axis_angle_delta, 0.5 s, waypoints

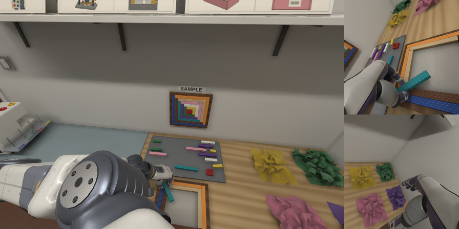R 595 35 522, 0 0 -100, 100 0 0, 96, tips 15 -12 123, 21 106 124, 4 106 125, -13 107 122, -28 104 102. L 260 407 63, 3 -2 -100, -100 9 -4, 5, tips 15 -33 124, 16 -61 125, 7 -45 62, -10 -43 56, -22 -42 51. Base. Camera 95 75 739, 42 70 -58, 86 -52 0

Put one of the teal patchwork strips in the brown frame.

right position: 0.0 0.0 0.0
left position: -0.6 -5.1 -0.3; rotation: -0.05 0.00 -1.00 21.7; gripper: 0.0; thumb: 0.1 -1.1 -0.3; index: 0.2 1.2 -0.4; middle: 0.0 0.0 0.0; ring: 0.0 0.0 0.0; little: 0.1 0.1 0.1
